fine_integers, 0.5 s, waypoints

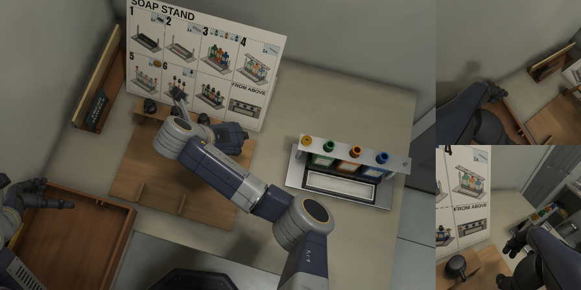R 531 -59 146, 15 6 -99, 35 -94 0, 35, tips 15 22 124, 23 72 126, 6 72 125, -10 40 66, -21 39 60. L 340 304 197, 36 -56 -75, -44 -81 39, 96, tips 15 12 123, 21 -106 124, 4 -106 125, -13 -107 122, -28 -104 102. Base. Camera 173 -94 1072, 35 5 -94, 11 -99 -1
53114,-5901,14646,-30537,-5574,-2416,3535,1491,2180,12430,2339,7216,12575,597,7214,12513,-994,4035,6583,-2113,3881,5971,34013,30362,19717,24923,-4646,6645,9600,1507,1202,12308,2107,-10567,12423,401,-10620,12530,-1250,-10691,12154,-2810,-10437,10222,0,0,0

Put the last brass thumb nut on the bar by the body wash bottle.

52326,-80,7337,-30257,-6078,-3108,3528,1506,2174,12427,2335,7210,12577,594,7221,12510,-998,4044,6586,-2084,3872,5970,34007,30407,19695,24916,-4646,6643,9600,1507,1202,12308,2107,-10567,12423,401,-10620,12530,-1250,-10691,12154,-2810,-10437,10222,4,6,4
